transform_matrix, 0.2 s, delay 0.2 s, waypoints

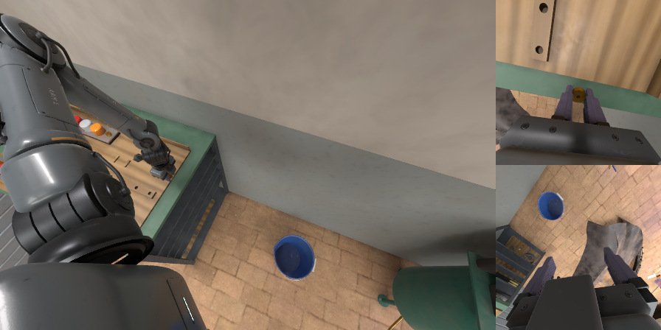R 363 -337 267, 0 0 -100, 0 -100 0, 94. L 113 552 78, -8 13 -99, 81 58 1, 23. Base. Head 55 61. Camera 197 54 831, 27 40 -87, 82 -57 0
right matrix: 1.000 0.000 0.000 0.363 0.000 -1.000 0.001 -0.337 0.000 -0.001 -1.000 0.267; gripper: 0.094
left matrix: -0.578 0.812 -0.084 0.113 0.802 0.584 0.126 0.552 0.151 0.006 -0.988 0.078; gripper: 0.023
base: 0.000 0.000 0.000
head: 0.968 1.065

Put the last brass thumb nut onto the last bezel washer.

right matrix: 1.000 0.000 0.000 0.362 0.000 -1.000 0.000 -0.336 0.000 0.000 -1.000 0.267
left matrix: -0.584 0.812 -0.004 0.115 0.812 0.584 -0.001 0.548 0.001 -0.004 -1.000 0.110; gripper: 0.018
base: 0.000 0.000 -0.001
